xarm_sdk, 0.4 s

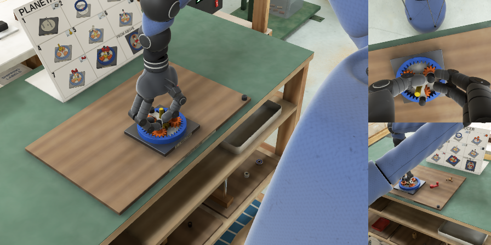R 588 -7 70, -2 2 -100, 14 99 2, 15, tips 0 -20 158, 15 18 160, -15 18 160. Camera -186 630 927, 55 -52 -65, -69 -72 -2
arm.set_servo_cartesian([588.2, -7.1, 70.4, 178.9, -1.3, 172.2])
arm.set_gripper_position(86)
arm.move_thumb(0.0, -19.6, 158.2)
arm.move_index(15.2, 18.3, 159.8)
arm.move_middle(-15.2, 18.2, 159.6)

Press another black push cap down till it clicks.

arm.set_servo_cartesian([590.8, 6.5, 85.6, 178.9, -1.3, 172.2])
arm.set_gripper_position(90)
arm.move_thumb(0.0, -19.0, 158.2)
arm.move_index(15.2, 18.6, 159.8)
arm.move_middle(-15.2, 18.5, 159.6)
